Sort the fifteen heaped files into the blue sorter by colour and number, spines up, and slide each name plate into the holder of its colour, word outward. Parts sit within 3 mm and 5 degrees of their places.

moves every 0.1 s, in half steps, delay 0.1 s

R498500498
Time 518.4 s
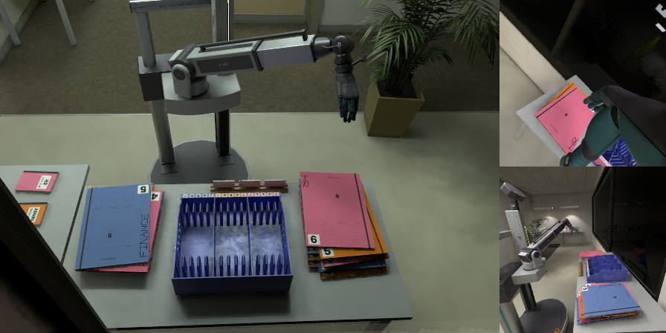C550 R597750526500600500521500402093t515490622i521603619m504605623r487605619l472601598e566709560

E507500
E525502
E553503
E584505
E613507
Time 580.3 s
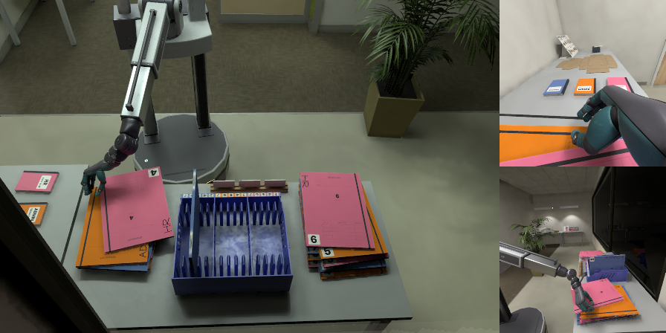C550 R357823478490572431401500515026t515527622i521568623m504568623r487568620l473570608e392781534

R551518514
R561504517
R557498516
R537478513502498504500
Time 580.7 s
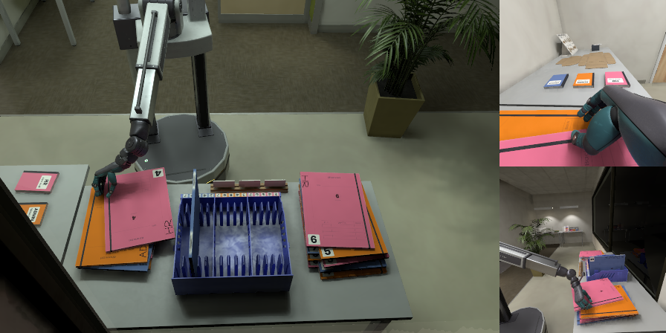C550 R368825481490572431401500515026t515527622i521568623m504568623r487568620l473571608e402782537

R521460512503494510500
R536466527506488525500
R567484545509482537500
R588496555511478545500
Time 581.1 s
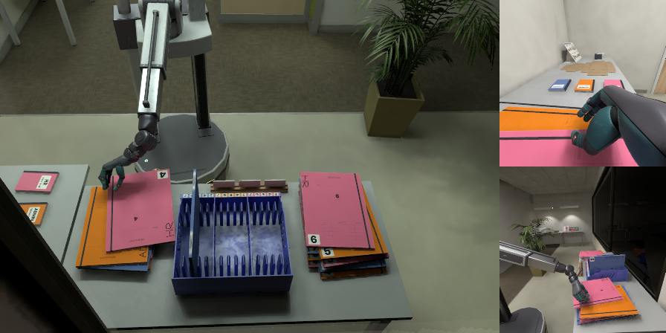C550 R377819487483573433402483506026t515527622i521568623m504568623r487568620l473570608e411780544

R592498557513476545500
R590500557513476545500
R588500557510476547500
R590500557510476547500
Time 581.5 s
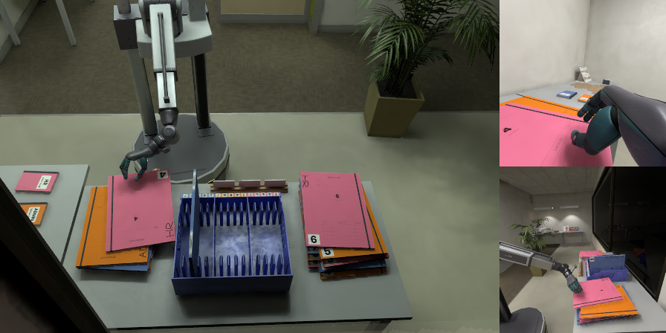C550 R395818500470571436413452487026t515527622i521568623m504568623r487568620l473570608e428787559

R590500557513476545500
R590502557513476545500
R590502557513476545500
R590502559512476547500
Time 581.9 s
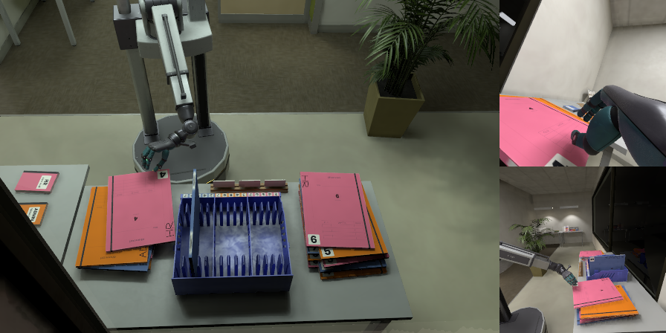C550 R414817512459564436437429469026t515527622i521568623m504568623r487568620l473570608e442793575

R586502557511476545500
R573500548509480537500
R555502536508484529500
R531502518505490516500
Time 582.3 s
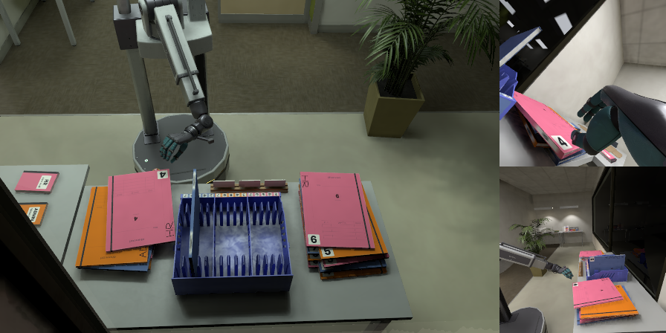C550 R429817522451556433464417457026t515527622i521568623m504568623r487568620l473570608e451797587

R512502505
R500502498502500500500
hold
hold
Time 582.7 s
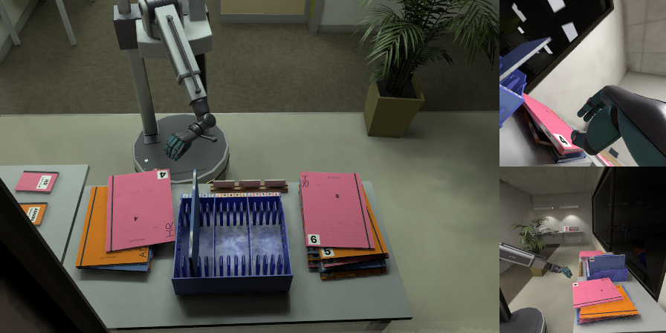C550 R430817523451556433467417455026t515527622i521568623m504568623r487568620l473570608e452797588

R496536496
R493570489
R484576475
R473560460
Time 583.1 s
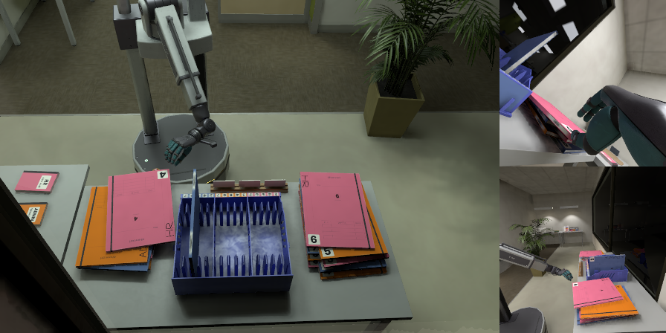C550 R429828521451556433467417455026t515527622i521568623m504568623r487568620l473570608e451807585

R464534449
R460512445
R469500460
R482498477
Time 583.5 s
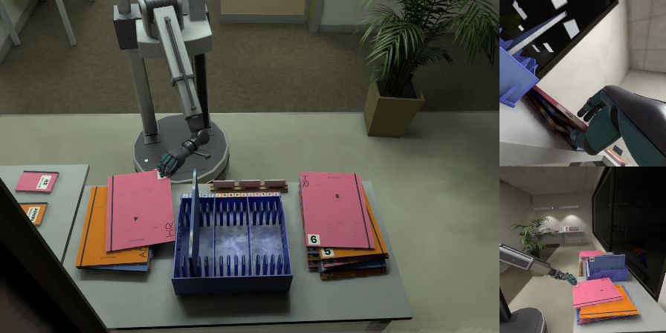C550 R422832511451556433467417455026t515527622i521568623m504568623r487568620l473570608e445811576

R493498489
hold
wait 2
Rt502517498i501495500m500494501r500494500l500504500
Rt503520496i500489498m500492499
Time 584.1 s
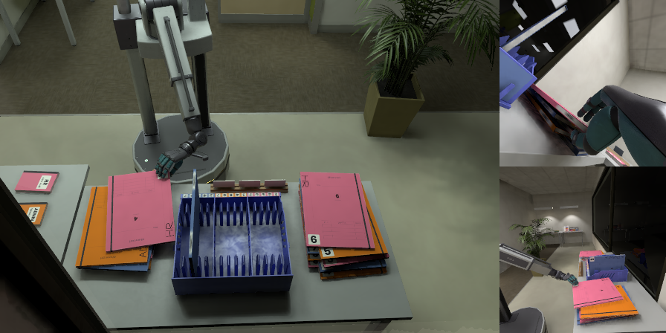C550 R421832510451556433467417455026t515528622i521568623m504568623r487568620l473570608e445811575

Rt503520495i500488497m500491498r500494500l500504500
Rt503523491i499488497m500488495r500494500l500503500
R498500498500500500500t503525490i499488497r500493499
Rr500492499
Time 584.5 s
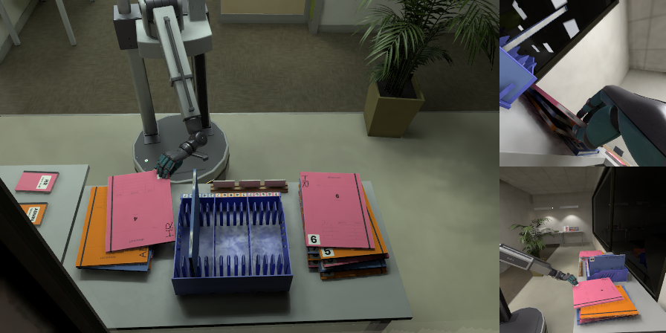C550 R421832510451555433467417455010t517538621i522564623m504564623r487562620l473575608e445812575

Rt503523490m501488495r501491498
hold
Rm501489495
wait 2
R496468498501500484500
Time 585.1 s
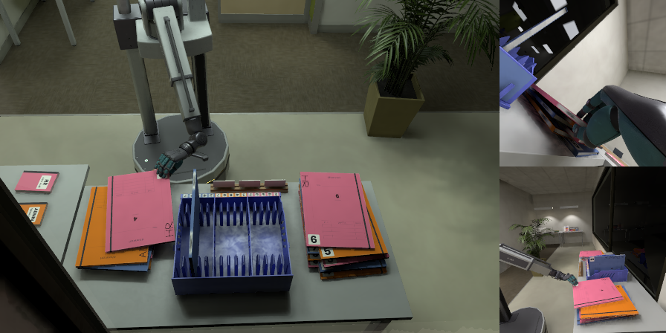C550 R421832510450555433468416456010t517539622i522563623m504563622r487562621l472576607e445812575

R492430497500502470500
R482400499493508465500
R470386496484514467500
R456382493480522470500
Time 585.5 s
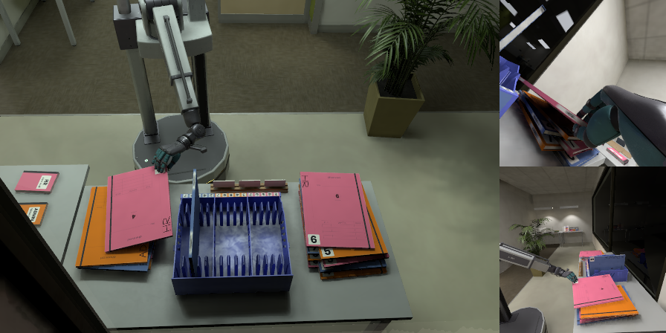C550 R419817509458560432452422461007t517539622i521562622m504561622r487560621l472576607e442792576

R445386490480526476500
R431394485488528477500i500490497m500491496
R417402482496526472500
R409416479507520464500i499489497m501490495
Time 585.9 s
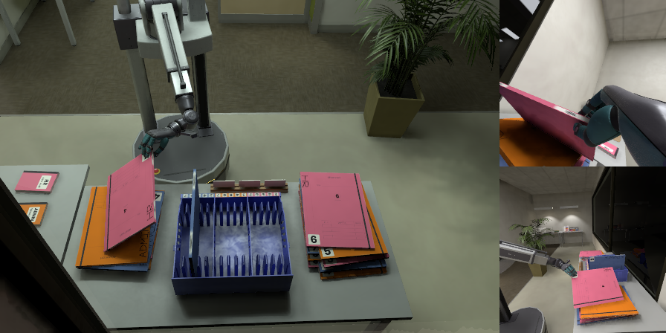C550 R406793507458561433432430479005t517541621i522561622m504560621r487559621l472576607e436771570

R401428478515514457500
R397442478520508453500
R391452478518506451500
R387464477518504451500
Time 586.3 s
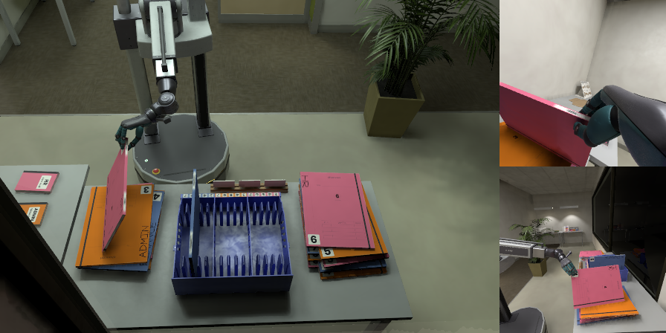C550 R386780503475579444412457479004t518541621i521561622m504560621r487559621l472576607e416747563

R385476477516504453500
R401486478511502459500
R423492482509502467500
R457496491506500480500
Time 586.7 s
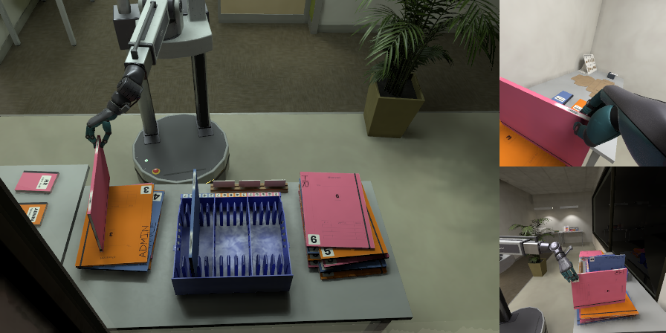C550 R366776499502588452403490478004t519542621i521562623m504560621r488557620l472576607e392734556

hold
Rm500490495
R502500498500502502500
R500500498
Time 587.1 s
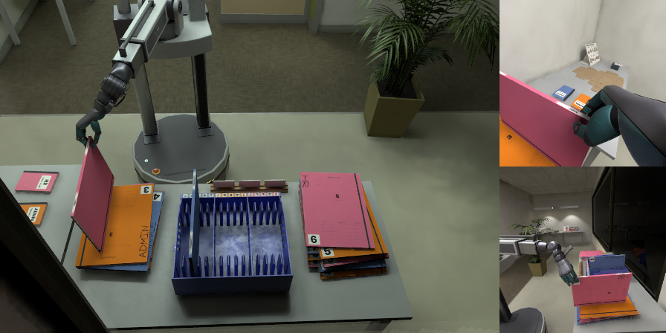C550 R362775499507588453403496478004t519542621i521562623m504559621r488557620l472576607e389733556

hold
Rt500515493i500491497m501493496r500498499
Rt500505498i500497499m500497499r500499500
Rt500499500i500501500m500501500r500501500
Rl500501500
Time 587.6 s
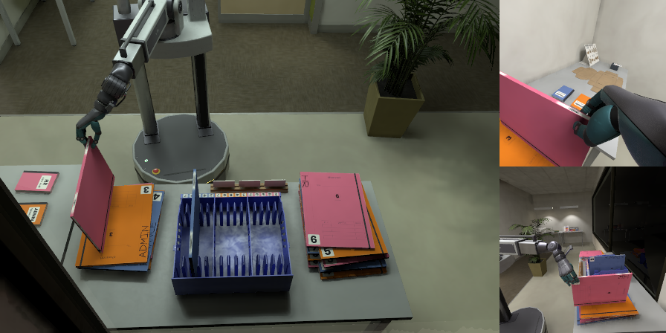C550 R362775499506588453402495479005t519541621i521563622m504560621r487557620l472576607e389733556

Rt500499500i500501500m500501500r500501500l500502500
Ri500501500m500501500r500501500
Rt500498500i500503500m500503500r500503500l500503499
Rl500502500
Rl500501500
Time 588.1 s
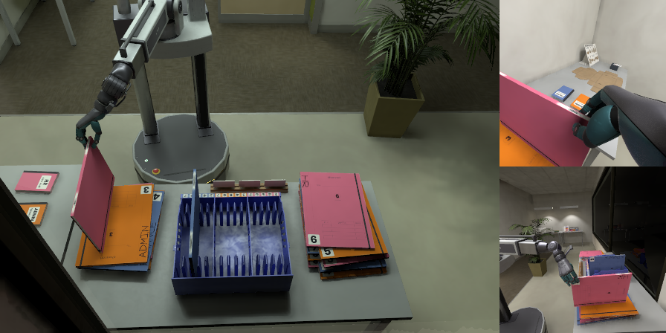C550 R362775499506588453402495479010t519539621i521566623m504563621r487559620l472579607e389733556

Rl500499500
R502502494500500502500m500499500l500498500
R510500469502500504500l500497500
R521498439505500508500l500497501
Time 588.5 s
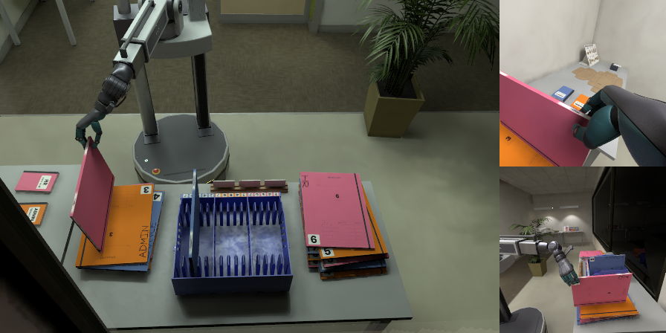C550 R363775497505588453402494479012t518538621i521567623m504563621r487561620l472577607e390733553

R530498418507500511500i500499500l500496501
R535498408507498513500i500498500
R535498406507498513500i500497500l500497500
R535496408507500513500t500497500m500501500r500501500
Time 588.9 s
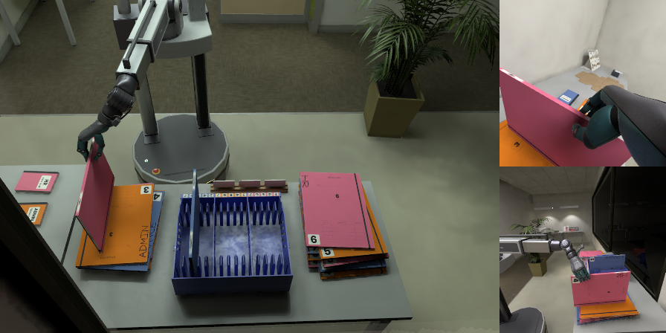C550 R369775479497591459403487477011t518538621i521565623m504563621r487561620l472573608e398733533

R532496416505500512500t498494500m500502501r500504500l500498500
R525498432505498510500r500505500l500497500
R515500461t497495500i500501500m500501501l500497500
R505498484500500502500l500497500
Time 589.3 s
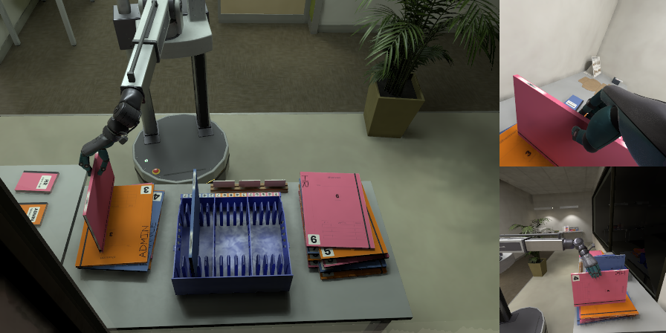C550 R374775465491592462405481476017t517532621i521564623m504565622r487565620l472570608e404734518

Rl501497500
hold
hold
Rr500500499
Rt502515498i500493499m500495500r500510500l500512499
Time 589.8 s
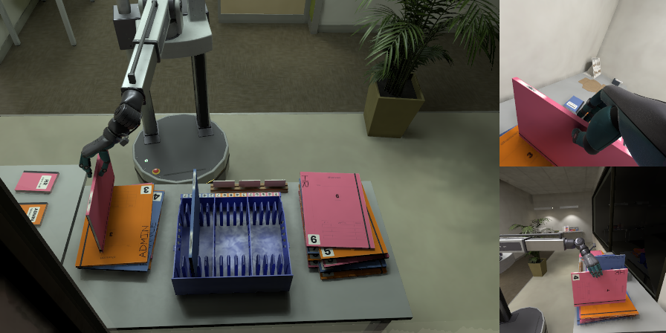C550 R374774465491592462405481477019t515530621i521565623m504565622r487566620l473567608e404734518

Rt504527491r501518502l502516498
Ri500493499r501517502l502516498
Rt505525488i499493499r500518500l500513497
R500500500t506532480m501498500r498518498l497509498
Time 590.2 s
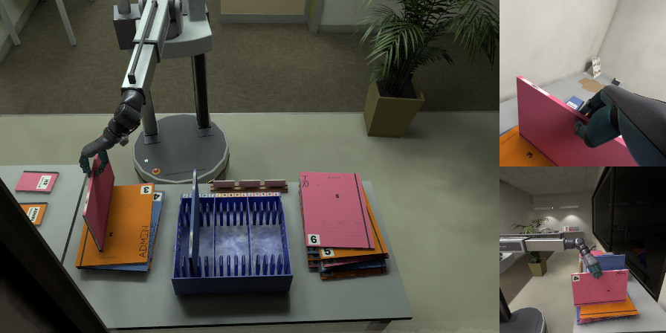C550 R374774465491592462405481477005t518544619i522565623m504562623r488585621l474585605e404734518

Rt506533476i499488498m501496500r498518497
Rm501493499r498517496l497505498
Ri500485497m501489497r498517494l498505498
Rm500486495r498517493l498505498
